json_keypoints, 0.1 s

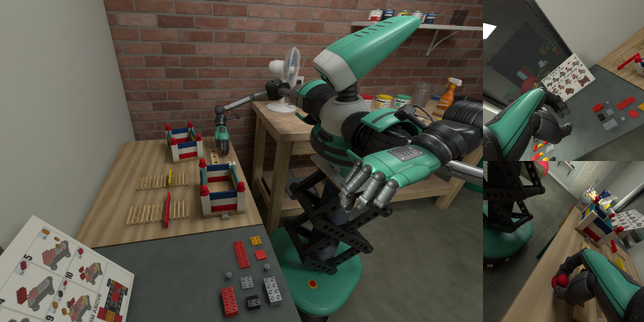R 443 -398 781, 0 4 -100, 2 100 4, 19, tips 15 28 125, 24 60 126, 6 63 125, -10 40 66, -21 39 59. L 335 435 1110, 26 1 -97, -97 1 -26, 17, tips 15 -31 124, 24 -62 126, 6 -63 126, -10 -40 66, -21 -39 60. Base. Camera 619 693 1385, -21 -83 -52, -97 22 3
{"right": {"points": [442.9, -402.2, 900.6, 442.6, -417.3, 780.0, 443.2, -378.3, 781.4], "thumb": [14.7, 27.6, 124.5], "index": [23.7, 60.2, 125.9], "middle": [6.4, 63.2, 125.1], "ring": [-9.6, 40.2, 65.8], "little": [-21.4, 39.3, 59.3]}, "left": {"points": [303.9, 434.3, 1225.5, 317.0, 435.4, 1104.9, 352.4, 435.1, 1114.3], "thumb": [14.8, -31.0, 124.1], "index": [23.5, -62.4, 125.8], "middle": [6.2, -62.9, 125.9], "ring": [-10.1, -40.4, 66.3], "little": [-21.0, -39.4, 59.7]}, "base": [0.0, 0.0, 0.000]}

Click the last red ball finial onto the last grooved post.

{"right": {"points": [442.9, -402.2, 900.7, 442.8, -407.9, 780.4, 443.1, -387.8, 781.1], "thumb": [16.3, 44.6, 120.0], "index": [22.6, 56.8, 123.9], "middle": [6.4, 56.6, 123.2], "ring": [-9.6, 40.2, 63.3], "little": [-21.4, 39.3, 57.3]}, "left": {"points": [304.1, 434.3, 1225.5, 317.0, 435.4, 1104.8, 352.7, 435.1, 1114.2], "thumb": [14.8, -30.7, 124.2], "index": [23.5, -62.5, 125.8], "little": [-20.8, -39.4, 59.8]}, "base": [0.0, -0.1, 0.000]}
